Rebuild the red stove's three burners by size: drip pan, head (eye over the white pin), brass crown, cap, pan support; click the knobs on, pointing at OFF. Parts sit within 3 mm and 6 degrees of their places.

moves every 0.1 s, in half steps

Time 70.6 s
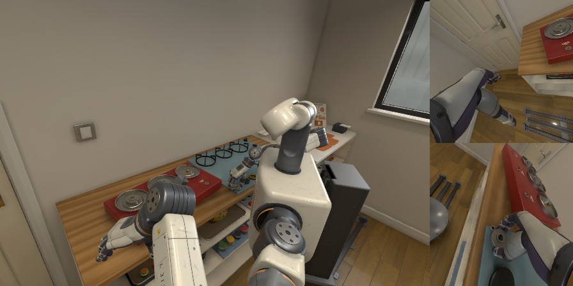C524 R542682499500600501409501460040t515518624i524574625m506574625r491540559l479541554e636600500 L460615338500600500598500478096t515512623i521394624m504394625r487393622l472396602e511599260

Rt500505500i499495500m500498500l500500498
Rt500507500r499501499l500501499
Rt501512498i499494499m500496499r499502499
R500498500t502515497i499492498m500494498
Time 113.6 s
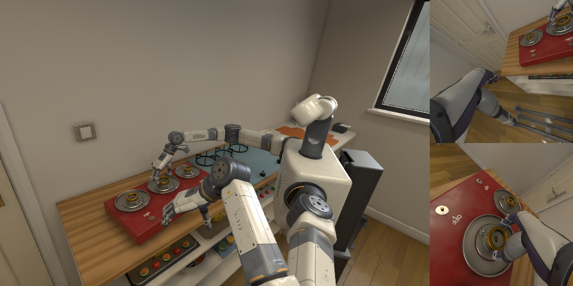C524 R443660477501600501436501423057t515511624i524583625m507582625r490543556l478542551e531612528 L489615365500600500598500479096t515512623i521394624m504394625r487393622l472396602e540599287

Rt502518498m500492498
R503506500t502517498
R502510499t502516499i499492500
R500510500m500493499
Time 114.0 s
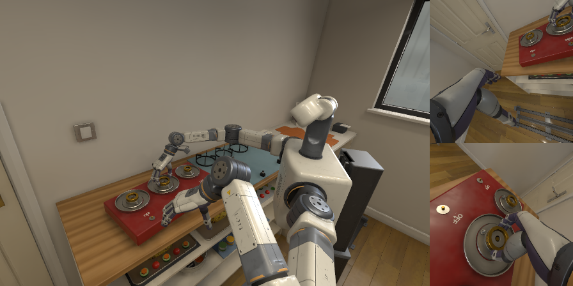C524 R443661478501600501436501423057t515510624i524583626m507582625r490543556l478542551e532613528 L489615365500600500598500479096t515512623i521394624m504394625r487393622l472396602e540599287

hold
Rt501520497i499490499m500491498
Rt501525496i499488499m500489498
Rt501520497i499491499m500491498
Rt500506500i500497500m500497500
R500498500t500498500i500501500m500501500
Rt500496500i500503500m500503500
R500496500t500495500i500505500m500505500
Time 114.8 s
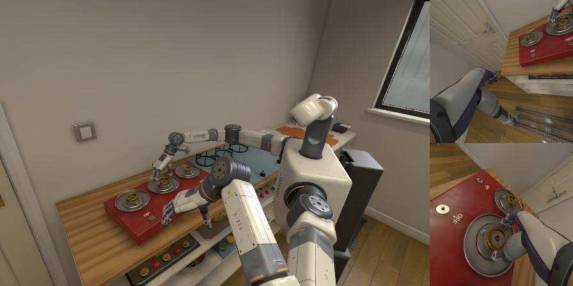C524 R443661478501600500436501423061t515508624i524584626m507584625r490543556l478542551e532613528 L489615365500600500598500479096t515512623i521394624m504394625r487393622l472396602e540599287

R504478502t500488500i500514500m500514500r500498503l501498503
R514458504t500490500i500510500m500511500r500499503l501497504e508472514
R542452515r500498506l500499504
R574458526t500499500r500499503l500499502
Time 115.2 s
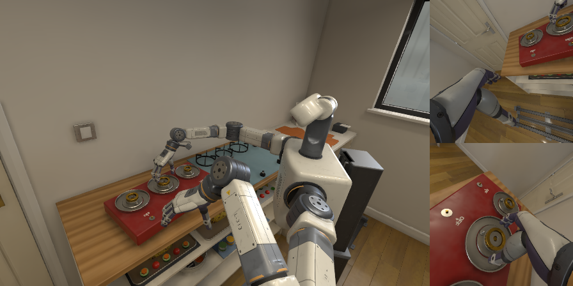C524 R447654479501600501436501423083t515497625i524596626m507596625r490542559l478540554e535608532 L489615365500600500598500479096t515512623i521394624m504394625r487393622l472396602e540599287

R597478536r500500502l500500502
R605498539r500498503
R608512540l501500502e590504566
R607516538r500499503e595502560
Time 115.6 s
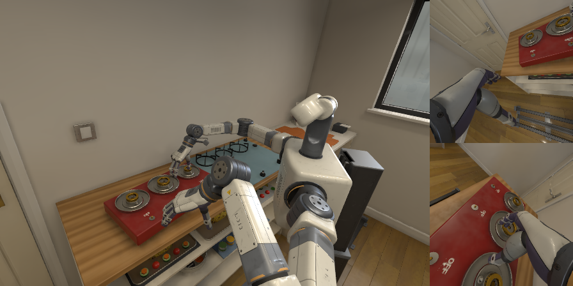C524 R468652487500600501436501423083t515498625i524596626m507596625r490540563l478540556e552608547 L489615365500600500598500479096t515512623i521394624m504394625r487393622l472396602e541599287

R608518537r500500502l501500502e602502555
R609518539e603502546
R607516538r500501501l500500502e604500538
R607516538e609496531
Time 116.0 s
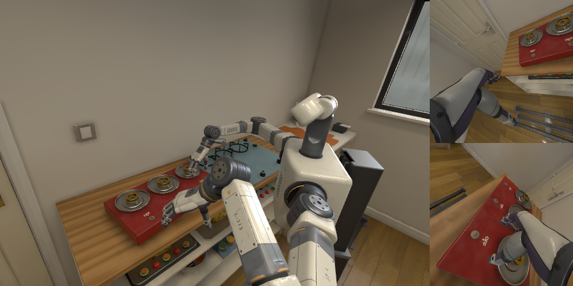C524 R491656494500600501436501423083t515498625i524596626m507596625r490540565l479540558e574608557 L489615365500600500598500479096t515512623i521394624m504394625r487393622l472396602e541599287

R607518538
R607516538
R609518539
R607516538
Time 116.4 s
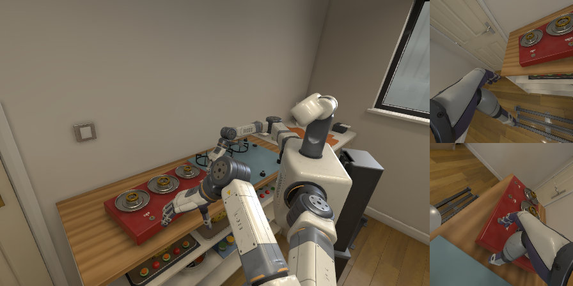C524 R514660502500600501436501423083t515498625i524596626m507596625r490540566l478540559e600607560 L489615365500600500598500479096t515512623i521394624m504394625r487393622l472396602e541599287

R607516538
R607516538
R607518538
R605522537e623478456
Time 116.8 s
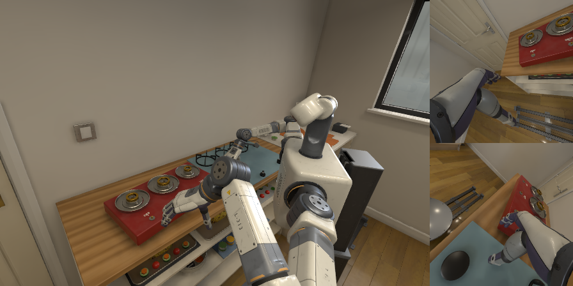C524 R537663510500600501436501423083t515498625i524596626m507596625r490541566l478540559e627602555 L489615365500600500598500479096t515512623i521394624m504394625r487393622l472396602e541599287

R600532536e611482450
R587542533
R559546523500498500500
R529544510
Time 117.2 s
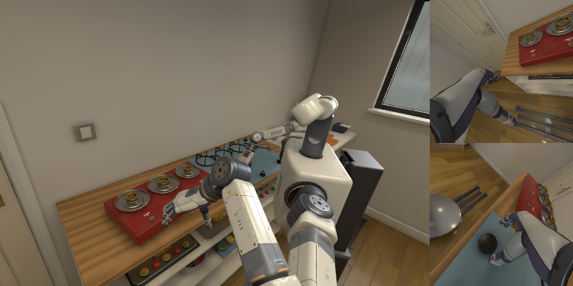C524 R555671517500600500436500423083t515498625i524596626m507596625r490541566l478540559e645599546 L489615365500600500598500479096t515512623i521394624m504394625r487393622l472396602e540599287

R509530505
hold
R500500500
hold
